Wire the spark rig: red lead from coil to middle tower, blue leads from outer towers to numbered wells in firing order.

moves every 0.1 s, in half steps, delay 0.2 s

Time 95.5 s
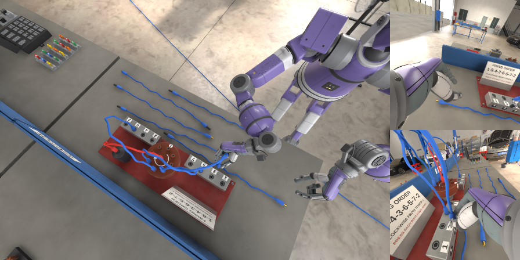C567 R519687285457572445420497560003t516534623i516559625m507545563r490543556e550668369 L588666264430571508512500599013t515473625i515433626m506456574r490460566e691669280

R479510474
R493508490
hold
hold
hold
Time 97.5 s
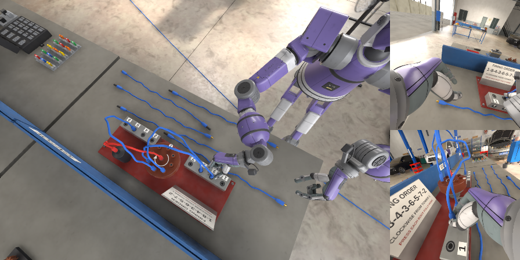C567 R514694278457572446420497559003t517534624i517559625m507545563r490543556e553667363 L588666264430571508512500599013t515473625i515433626m506456574r490460566e691669280

R498530499
R500536500
R498538499
R498538499
hold
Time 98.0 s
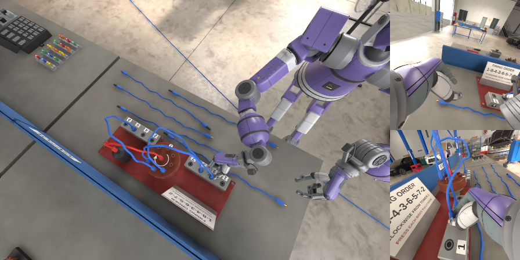C567 R514698279457572446420497559002t519535623i517559625m507545563r490543556e554669364 L589666264430571508512500599013t515473625i515433626m506456574r490460566e691669280

hold
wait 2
R498514499t500519493i503481492
R498506499501500498500t501500500i500499500
R500500500t500499500i500501500
R500496500500500500500t500499500i499501500e494492501
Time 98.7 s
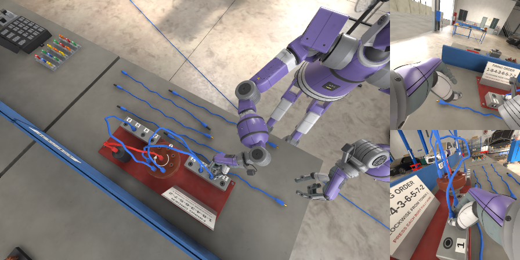C567 R514698279457572446420496559003t519534624i517559625m507545563r490543556e554670364 L589666264430571508512500599013t515473625i515433626m506456574r490460566e691669280

R500494500t500499500i500501500
R500494503t500498500i500502500
R511492516t500497499i500503499
R523490532
R541486558t499498500i499502500m500499502r500499502
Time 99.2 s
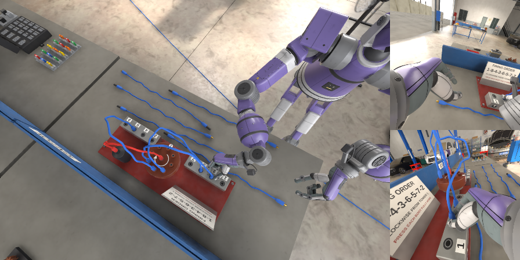C567 R514697279457572446420496559008t519531624i516562625m507545563r490543556e553669365 L588666264430571508512500599013t515473625i515433626m506456574r490460566e691669280

R554482578t498499501m500499506r500499505e477512560
R559478589502498501500t497499501i499501501m500499508r500497507e475506564 L503502500500500497500
R555478586509494502500m500500507r500498506e477500560 L511506496498500493500
R535490561526482505500i500501500m500500505r500499505e479488542 L534518485492504477500
R515502534545468506500t499500500 L558532476487508460500
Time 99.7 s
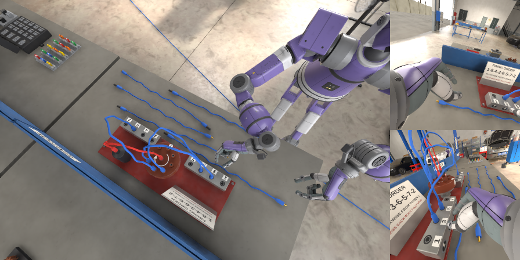C567 R526693296457572445419496558011t517528624i515565625m507543569r490541562e548671379 L589666264431572508512500599013t515473625i515433626m506456574r490460566e692669280

R499512514556460509500m499500502 L571540468484512451500
R497514510559456511500r500500501 L574542468484512448500
R497514510559456511500m500500501 L574542468482512447500
R497514510557458510500 L573544469482512447500e530470490
R498514509557458510500 L573546469484512448500e530472493
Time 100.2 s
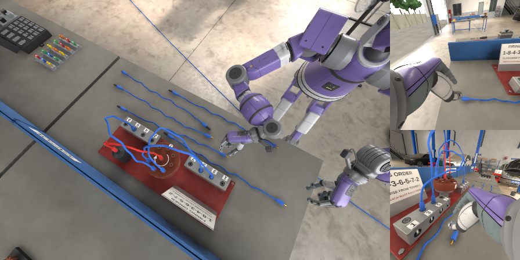C567 R529695304464588468407471524012t516528624i516566625m506543573r490540566e543665384 L605676257462592502521507597013t515473625i515433626m506456574r490460566e700662277

R498516509558456509500 L573546469484512448500
R501516508560456510500 L573546469482512447500
R501518508559456511500e491474498 L574548471482512447500
R500518510559456511500 L576548469482512447500
R500518510557456510500 L574548471484512448500
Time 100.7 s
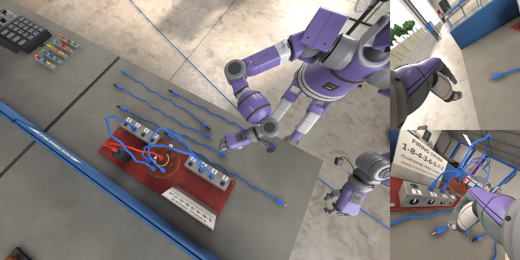C567 R529699308462593502411465470012t515528624i516566625m507543574r490540566e540658384 L626688248506599488536509593013t515473625i515433626m506456574r490460566e707657276

R502520511560456510500 L574550471482512447500
R502520511557456510500 L572550471482512447500
R504520511557456510500 L574552471482512447500
R503518512553460509500 L570548473484512451500e518500503
R502512507535474506500 L548532483490508470500
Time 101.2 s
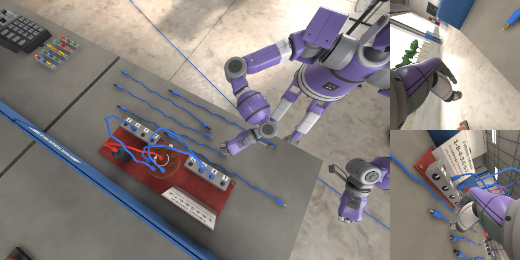C567 R529703312448580530435485426012t515528624i516566625m507543574r490540566e539654384 L646700240547583470549504587013t515473625i515433626m506456574r490460566e712657277

L518510493496502489500
R500500500503498500500 L500500500
L497500500500500500500
hold
hold
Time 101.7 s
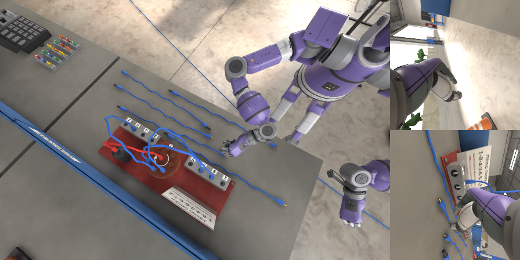C567 R529705313440571537448500415012t515528624i516566625m507543574r490540566e539653383 L655705236560571462553500585013t515473625i515433626m506456574r490460566e713657277

hold
hold
R502502501
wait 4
B499497500
B497493500
B496489500
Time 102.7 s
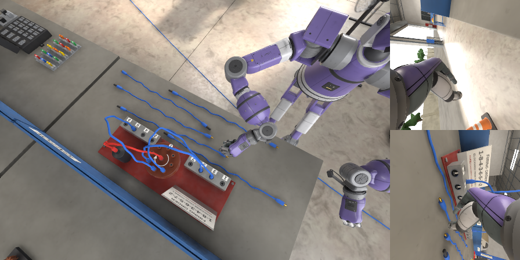C567 R529705314440571537447500415012t515528624i516566625m507543574r490540566e539654383 L655705236560571462553500585013t515473625i515433626m506456574r490460566e713657277

R499500502 B494486500
B493483500
B492479500
B491476499
B489473499
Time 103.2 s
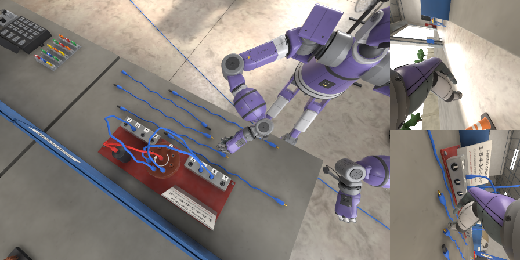C567 R525705319440571537447500415012t515528624i516566625m507543574r490540566e534654390 L650705242560571462553500585013t515473625i515433626m506456574r490460566e708657284

B488470500
B487467500
B487465500
B486463499
B485462500
